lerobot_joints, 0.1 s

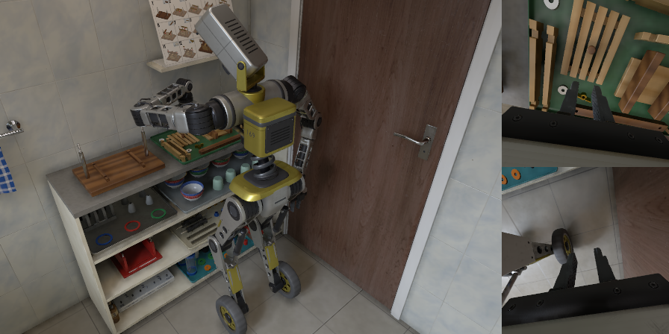R joints 16 45 -112 70 0 -23 106, 81 -330 466, 0 0 -100, 0 -100 0, 30. L joints 78 21 -82 89 79 -94 71, 458 51 916, 0 0 -100, 6 -100 0, 24. Torso joints 411. Base. Camera -987 820 1743, 65 -52 -55, -62 -78 0
{"right_j1.pos": 16.3, "right_j2.pos": 45.0, "right_j3.pos": -112.4, "right_j4.pos": 70.1, "right_j5.pos": -0.1, "right_j6.pos": -22.9, "right_j7.pos": 105.7, "right_grip.pos": 27, "left_j1.pos": 78.2, "left_j2.pos": 20.6, "left_j3.pos": -81.7, "left_j4.pos": 89.1, "left_j5.pos": 79.0, "left_j6.pos": -94.0, "left_j7.pos": 70.9, "left_grip.pos": 21, "t1.pos": 410.5, "forward.pos": 0.0, "left.pos": 0.0, "turn_left.pos": 0.0}

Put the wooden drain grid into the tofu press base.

{"right_j1.pos": 16.2, "right_j2.pos": 45.0, "right_j3.pos": -112.3, "right_j4.pos": 70.1, "right_j5.pos": -0.2, "right_j6.pos": -22.9, "right_j7.pos": 105.7, "right_grip.pos": 27, "left_j1.pos": 77.4, "left_j2.pos": 18.2, "left_j3.pos": -82.3, "left_j4.pos": 80.2, "left_j5.pos": 77.6, "left_j6.pos": -91.6, "left_j7.pos": 62.7, "left_grip.pos": 21, "t1.pos": 410.6, "forward.pos": 0.0, "left.pos": 0.1, "turn_left.pos": 0.0}
